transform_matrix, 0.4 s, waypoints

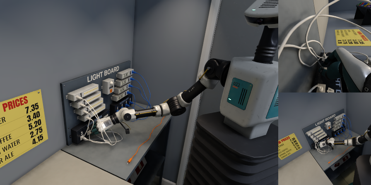R 550 -501 43, 58 -50 -64, 75 63 19, 0, tips 19 35 125, 17 56 126, 7 43 70, -10 41 62, -21 40 57. Base. Camera 702 439 701, -39 -84 -38, -92 40 6
matrix: -0.303 0.753 0.584 0.550 0.592 0.629 -0.504 -0.501 -0.747 0.193 -0.636 0.043; gripper: 0.000; thumb: 0.019 0.035 0.125; index: 0.017 0.056 0.126; middle: 0.007 0.043 0.070; ring: -0.010 0.041 0.062; little: -0.021 0.040 0.057
base: 0.000 0.000 0.000

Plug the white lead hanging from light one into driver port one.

matrix: -0.305 0.750 0.587 0.556 0.578 0.636 -0.511 -0.509 -0.757 0.183 -0.628 0.045; thumb: 0.017 0.051 0.119; index: 0.019 0.039 0.119; middle: 0.007 0.043 0.069; ring: -0.010 0.040 0.063
